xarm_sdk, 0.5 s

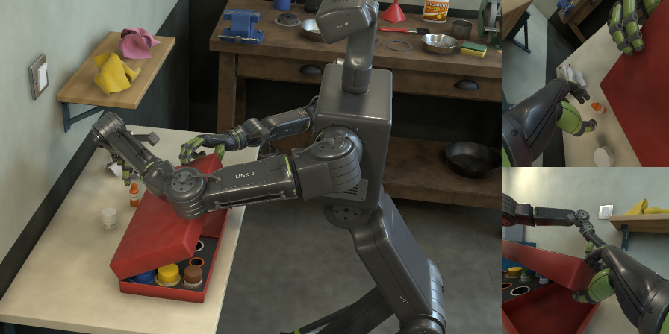R 407 -48 967, 30 78 -55, 71 20 67, 58, tips 15 10 125, 23 83 125, 6 83 125, -10 40 66, -21 39 60. L 573 4 954, 0 0 -100, -6 100 0, 44, tips 15 -18 124, 24 -76 125, 6 -76 125, -10 -40 66, -21 -39 60. Base. Camera 37 1476 1965, 12 -84 -53, -98 -17 5
right.set_servo_cartesian([406.8, -48.4, 967.4, 129.3, -29.5, 137.0])
right.set_gripper_position(517)
right.move_thumb(15.0, 9.5, 125.1)
right.move_index(23.3, 82.6, 125.5)
right.move_middle(6.3, 83.2, 125.4)
right.move_ring(-9.7, 40.4, 65.7)
right.move_little(-21.3, 39.1, 59.6)
left.set_servo_cartesian([572.9, 3.5, 954.3, -179.8, 0.2, -176.5])
left.set_gripper_position(385)
left.move_thumb(15.1, -17.5, 124.3)
left.move_index(23.8, -76.1, 125.5)
left.move_middle(6.4, -75.9, 125.3)
left.move_ring(-9.7, -40.2, 66.5)
left.move_little(-21.2, -39.3, 60.1)
base.move(0.0, 0.0, 0.0)

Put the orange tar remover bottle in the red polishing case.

right.set_servo_cartesian([407.0, -48.1, 967.7, 129.6, -29.4, 136.9])
right.set_gripper_position(493)
right.move_thumb(15.0, 12.5, 124.1)
right.move_index(23.3, 82.8, 125.5)
right.move_middle(6.3, 83.3, 125.3)
right.move_ring(-9.7, 40.4, 65.8)
right.move_little(-20.7, 39.2, 59.7)
left.set_servo_cartesian([573.2, -16.3, 927.0, -179.8, 0.3, -176.5])
left.set_gripper_position(404)
left.move_thumb(15.1, -17.3, 124.3)
left.move_index(23.8, -77.0, 125.5)
left.move_middle(6.4, -76.8, 125.3)
left.move_ring(-9.7, -40.2, 66.6)
left.move_little(-21.3, -39.3, 59.6)
